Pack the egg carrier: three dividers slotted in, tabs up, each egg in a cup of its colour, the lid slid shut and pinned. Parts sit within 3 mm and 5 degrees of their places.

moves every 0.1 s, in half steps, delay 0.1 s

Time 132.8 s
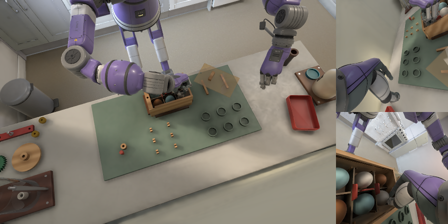C567 R509685350536591481547500588000t515537624i516557626m506544574r490540566e414640358 L588662349526595483553500585025t516481624i515426625m506457574r490460566e581617449

R494450494500506500500
R480434489500512500500t499500500
R456450480502524501500e448468500
R437474467504534501500e429478504
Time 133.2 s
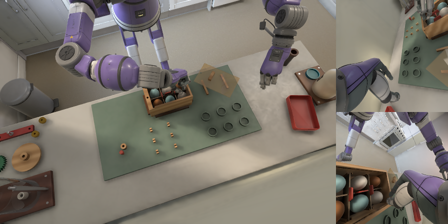C567 R506674348534591479553500585000t516537624i516557626m506544574r490540566e412636358 L588662349526595483553500585025t516481624i515426625m506457574r490460566e581617449

R426488461504538501500e424486509
R428490462504538501500e424488513
R426488461504540501500e425486518
R428488462504538501500e435488519
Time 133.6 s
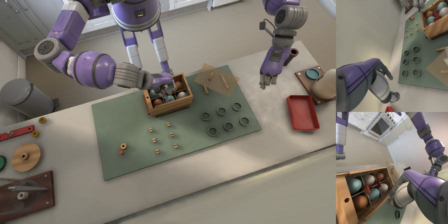C567 R491671339526593473574499567000t515537624i516557626m506544574r490540566e396632360 L588662349526595483553500585025t516481624i515426625m506457574r490460566e581617449

R426488461504538501500e436486521
R428490462503540503500
R428490462503540503500
R430488463504538501500
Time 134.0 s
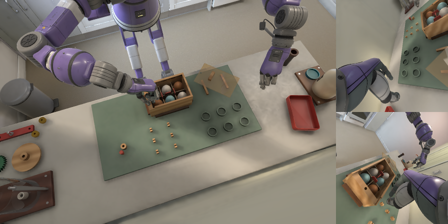C567 R474669331516594469591499542000t515537624i516557626m506544574r490540566e382629364 L588662349526595483553500585025t516481624i515426625m506457574r490460566e581617449

R429490460504538501500
R427488460503540503500
R428488462503538503500e460484527
R436490465503534503500
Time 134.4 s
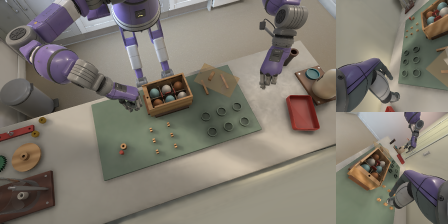C567 R459666323505595468599499514000t515537624i516557626m506544574r490540566e372628370 L588662349526595483553500585025t516481624i515426625m506457574r490460566e581617449

R450494471501528503500
R468496481502518501500
R486498491500508500500
R494498498
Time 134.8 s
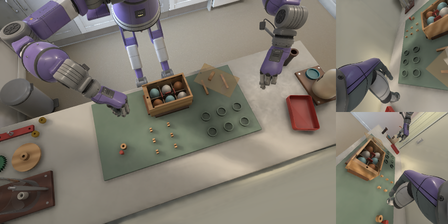C567 R449665317499595469600500497000t515537624i516557626m506544574r490540566e367626373 L588662349526595483553500585025t516481624i515426625m506457574r490460566e581617449

hold
R500500500
hold
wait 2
R511502506500496500500
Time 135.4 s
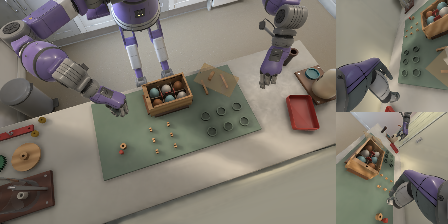C567 R449665317499595469600500496000t515537624i516557626m506544574r490540566e366626374 L588662349526595483553500585025t516481624i515426625m506457574r490460566e581617449

R524504512500488500500
R541506522498478499500
R555508530496470499500
R566510536496464499500e530504480
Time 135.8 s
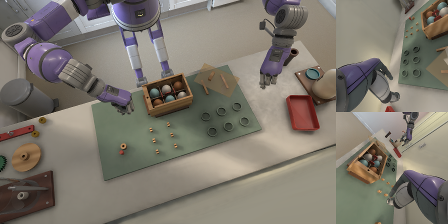C567 R455666321503595468600500508000t515537624i516557626m506544574r490540566e368627372 L588662349526595483553500585025t516481624i515426625m506457574r490460566e581617449

R566510536499464497500e537504476
R567510534499464497500e542506476
R568512537496462499500
R571510535496462499500
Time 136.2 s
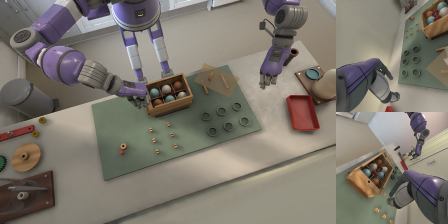C567 R470668328513594468594499535000t515537624i516557626m506544574r490540566e376628367 L588662349526595483553500585025t516481624i515426625m506457574r490460566e581617449

R570512537497462497500
R569510535497464497500
R568510537496462499500e559508479
R569510535498462499500e565506481
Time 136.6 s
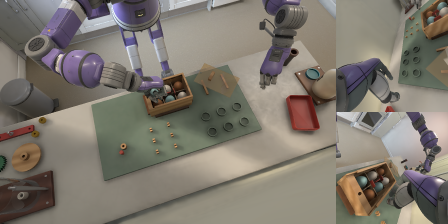C567 R485670336523593471580499559000t515537624i516557626m506544574r490540566e388631362 L588662349526595483553500585025t516481624i515426625m506457574r490460566e581617449

R569510535499464497500e571510483
R569510535497464497500e571512487
R569512535497462497500e575512490
R563520533496466499500
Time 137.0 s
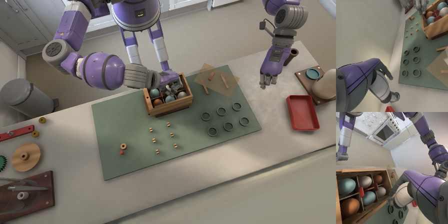C567 R500672344532592477561499579000t515537624i516557626m506544574r490540566e403633358 L588662349526595483553500585025t516481624i515426625m506457574r490460566e581617449

R554530528496472499500
R532540517498484499500
R511546506500494500500
R500538500
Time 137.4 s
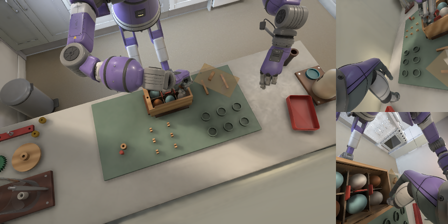C567 R510680349536592481546500589000t515537624i516557626m506544574r490540566e415637358 L588662349526595483553500585025t516481624i515426625m506457574r490460566e581617449

R497528501
R497516501
R498510499
hold
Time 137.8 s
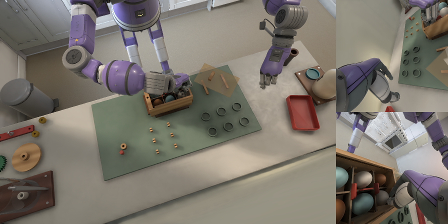C567 R510685349536591481546500589000t515537624i516557626m506544574r490540566e415641358 L588662349526595483553500585025t516481624i515426625m506457574r490460566e581617449

hold
hold
R497500501t501499500
hold
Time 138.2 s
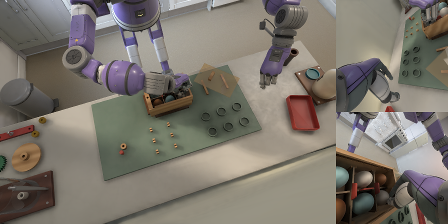C567 R510685349536591481546500589000t514537624i516557626m506544574r490540566e415641358 L588662349526595483553500585025t516481624i515426625m506457574r490460566e581617449

R497500501
hold
hold
R501490498t502500501
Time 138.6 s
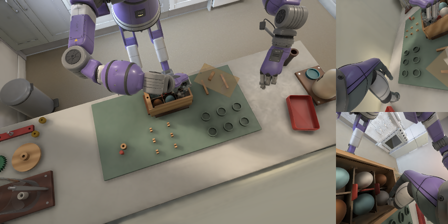C567 R509685350536591481546500589000t514537624i516557626m506544574r490540566e415641358 L588662349526595483553500585025t516481624i515426625m506457574r490460566e581617449

R499474497
R491448495500504500500t501500500e489468496
R478436489502512501500e472460497
R457450478502524501500t499500500e448466500
